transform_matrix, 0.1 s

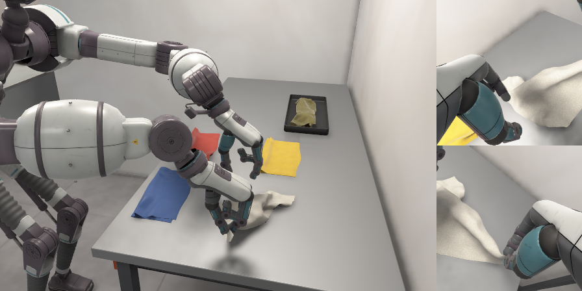R 907 -368 927, -1 1 -100, 99 15 0, 0, tips 18 50 151, 25 66 153, 9 56 79. L 894 -151 944, -1 0 -100, -100 3 1, 29, tips 22 -24 153, 22 -92 155, 9 -54 92. Base. Camera 1038 -982 1435, -22 87 -44, 97 24 0
right matrix: -0.149 0.989 -0.005 0.907 0.989 0.149 0.005 -0.368 0.006 -0.004 -1.000 0.927; gripper: 0.000; thumb: 0.018 0.050 0.151; index: 0.025 0.066 0.153; middle: 0.009 0.056 0.079
left matrix: -0.031 -0.999 -0.013 0.894 -1.000 0.031 -0.003 -0.151 0.003 0.013 -1.000 0.944; gripper: 0.029; thumb: 0.022 -0.024 0.153; index: 0.022 -0.092 0.155; middle: 0.009 -0.054 0.092
base: 0.000 0.000 0.000

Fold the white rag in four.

right matrix: -0.175 0.985 -0.005 0.907 0.985 0.175 0.005 -0.368 0.006 -0.004 -1.000 0.927; thumb: 0.023 0.069 0.144; index: 0.028 0.048 0.145
left matrix: -0.022 -1.000 -0.014 0.894 -1.000 0.022 -0.003 -0.153 0.003 0.013 -1.000 0.943
